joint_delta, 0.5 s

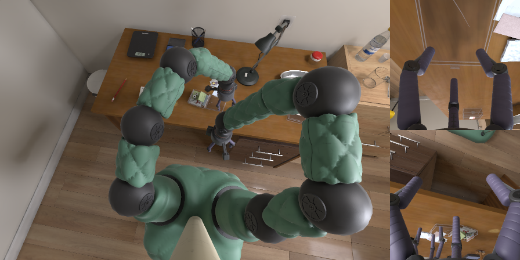R joints -19 14 50 111 -60 22 27, 317 -53 95, 0 0 -100, -78 63 0, 102. L joints -17 61 19 71 -22 36 -36, 560 -67 41, -2 -11 -99, 95 30 -5, 74. Torso joints 252. Camera 32 8 947, 36 6 -93, 16 -99 0

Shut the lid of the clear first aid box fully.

L498442497531469542519501
